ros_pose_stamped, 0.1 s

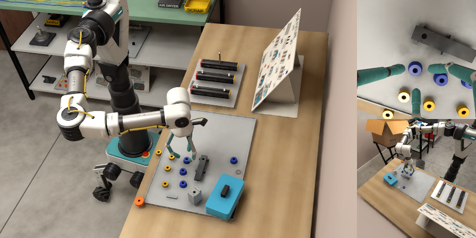R 500 -341 53, 0 0 -100, 0 -100 0, 43, tips 0 -28 200, 24 14 200, -24 14 200. Base. Camera 1021 -1274 1375, -34 60 -72, 91 40 -9
pose: {position: {x: 0.4995, y: -0.3408, z: 0.0528}, orientation: {x: -1.000, y: 0.001, z: -0.001, w: 0.001}}
gripper: {position: 0.0433}
thumb: {thumb_x: 0.0000, thumb_y: -0.0281, thumb_z: 0.1999}
index: {index_x: 0.0241, index_y: 0.0144, index_z: 0.1996}
middle: {middle_x: -0.0244, middle_y: 0.0136, middle_z: 0.1998}
base: {forward: 0.0000, left: 0.0000, turn_left: 0.000}

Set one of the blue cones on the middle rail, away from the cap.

pose: {position: {x: 0.4983, y: -0.3390, z: 0.0394}, orientation: {x: -0.999, y: -0.051, z: 0.000, w: 0.001}}
gripper: {position: 0.0431}
index: {index_x: 0.0239, index_y: 0.0144, index_z: 0.1996}
middle: {middle_x: -0.0243, middle_y: 0.0135, middle_z: 0.1998}
base: {forward: 0.0000, left: -0.0002, turn_left: 0.000}
